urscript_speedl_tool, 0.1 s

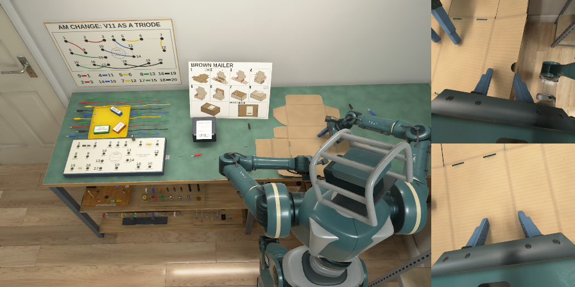R 504 1342 928, -50 86 -1, -1 0 100, 63. L 429 1334 745, 48 83 29, -1 33 -94, 45. Base. Camera 1360, -2 82 57, 100 2 0

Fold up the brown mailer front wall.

speedl(in_tool([0.000, 0.000, 0.000, 0.00, 0.00, 0.00]), a=5) # right
rq_move(108) # right
speedl(in_tool([0.039, -0.123, -0.074, -0.19, 0.13, -0.08]), a=5) # left
rq_move(154) # left
set_base([0.000, 0.000, 0.00])
